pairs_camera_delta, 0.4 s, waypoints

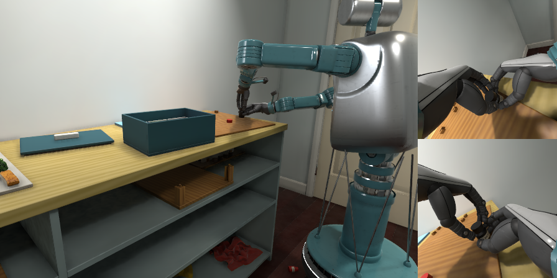R 179 -133 1393, -89 41 -18, -31 -26 92, 24, tips 16 28 124, 24 67 126, 7 66 125. L 174 -163 1382, -3 96 27, 22 27 -94, 31, tips 15 -24 124, 24 -70 125, 6 -70 125. Base. Camera 1068, 2 -96 -27

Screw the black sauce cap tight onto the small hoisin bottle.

R: position x=+0 y=+0 z=+0 grip=-14 thumb thumb_x=+0 thumb_y=+7 thumb_z=-2 index index_x=-1 index_y=-5 index_z=-2 middle middle_x=+0 middle_y=-3 middle_z=-1 | L: position x=+0 y=+1 z=+0 grip=-9 thumb thumb_x=+0 thumb_y=-5 thumb_z=+0 index index_x=+0 index_y=+4 index_z=+0 middle middle_x=+0 middle_y=+4 middle_z=+0
